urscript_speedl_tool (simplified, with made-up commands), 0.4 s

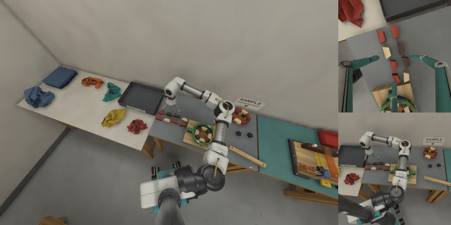R 14 888 519, 1 100 -1, 90 0 43, 102, tips 0 -57 200, 50 29 199, -50 28 199. Base. Camera 1042, 0 87 50, 100 0 0

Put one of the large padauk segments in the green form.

speedl(in_tool([0.174, -0.127, 0.171, -0.01, -0.02, 0.43]), a=5)
rq_move(150)
set_thumb([0.000, 0.012, 0.000])
set_index([-0.011, -0.007, 0.000])
set_middle([0.009, -0.005, 0.000])
set_base([0.000, 0.000, 0.000])
